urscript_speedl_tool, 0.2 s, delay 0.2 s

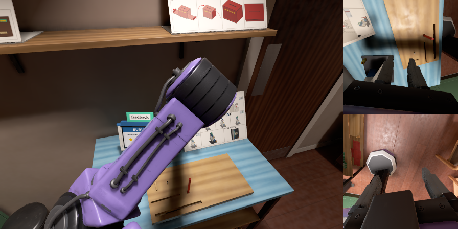R 481 354 -193, 0 100 0, 66 0 -76, 94. L 54 483 517, -2 100 -10, -16 -10 -98, 32. Base. Head 49 37. Camera 745, 0 60 80, 100 0 0

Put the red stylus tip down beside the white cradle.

speedl(in_tool([0.000, 0.000, 0.000, 0.00, 0.00, 0.00]), a=5) # right
rq_move(0) # right
speedl(in_tool([0.061, 0.185, 0.114, 0.15, -0.01, 0.15]), a=5) # left
rq_move(167) # left
set_base([0.000, 0.000, 0.00])
set_head([0.00, 0.00])
